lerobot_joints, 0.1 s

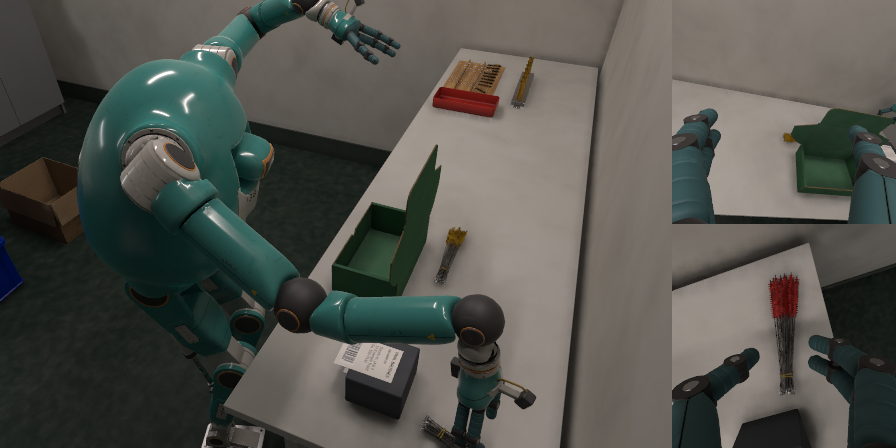R joints 60 34 26 61 5 -103 103, 591 -516 106, 17 -12 -98, -59 -81 -1, 49, tips 0 -34 145, 12 33 146, -12 33 146. L joints 12 88 35 137 -99 55 -47, 445 266 423, 81 -40 -42, -37 -91 17, 126, tips 0 75 145, 12 -74 147, -12 -74 147. Torso joints 457. Base. Camera 370 -968 894, -3 78 -63, 100 3 0
{"right_j1.pos": 59.7, "right_j2.pos": 33.8, "right_j3.pos": 26.1, "right_j4.pos": 60.5, "right_j5.pos": 5.5, "right_j6.pos": -103.1, "right_j7.pos": 103.3, "right_grip.pos": 39, "right_thumb_x.pos": 0.0, "right_thumb_y.pos": -33.7, "right_thumb_z.pos": 145.0, "right_index_x.pos": 11.5, "right_index_y.pos": 32.5, "right_index_z.pos": 146.0, "right_middle_x.pos": -11.5, "right_middle_y.pos": 32.5, "right_middle_z.pos": 146.0, "left_j1.pos": 12.0, "left_j2.pos": 88.1, "left_j3.pos": 35.2, "left_j4.pos": 136.9, "left_j5.pos": -98.6, "left_j6.pos": 54.9, "left_j7.pos": -47.4, "left_grip.pos": 100, "left_thumb_x.pos": 0.0, "left_thumb_y.pos": 75.1, "left_thumb_z.pos": 145.4, "left_index_x.pos": 11.5, "left_index_y.pos": -74.1, "left_index_z.pos": 146.5, "left_middle_x.pos": -11.5, "left_middle_y.pos": -74.1, "left_middle_z.pos": 146.5, "t1.pos": 457.1, "forward.pos": 0.0, "left.pos": 0.0, "turn_left.pos": 0.0}

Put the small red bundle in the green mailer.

{"right_j1.pos": 57.5, "right_j2.pos": 32.5, "right_j3.pos": 26.5, "right_j4.pos": 60.8, "right_j5.pos": 5.5, "right_j6.pos": -100.8, "right_j7.pos": 103.5, "right_grip.pos": 39, "right_thumb_x.pos": 0.0, "right_thumb_y.pos": -34.0, "right_thumb_z.pos": 145.1, "right_index_x.pos": 11.5, "right_index_y.pos": 32.9, "right_index_z.pos": 146.1, "right_middle_x.pos": -11.5, "right_middle_y.pos": 32.9, "right_middle_z.pos": 146.1, "left_j1.pos": 12.0, "left_j2.pos": 88.2, "left_j3.pos": 35.2, "left_j4.pos": 136.9, "left_j5.pos": -98.6, "left_j6.pos": 54.9, "left_j7.pos": -47.4, "left_grip.pos": 100, "left_thumb_x.pos": 0.0, "left_thumb_y.pos": 75.2, "left_thumb_z.pos": 145.4, "left_index_x.pos": 11.5, "left_index_y.pos": -74.1, "left_index_z.pos": 146.5, "left_middle_x.pos": -11.5, "left_middle_y.pos": -74.1, "left_middle_z.pos": 146.5, "t1.pos": 457.0, "forward.pos": 0.0, "left.pos": 0.0, "turn_left.pos": 0.0}
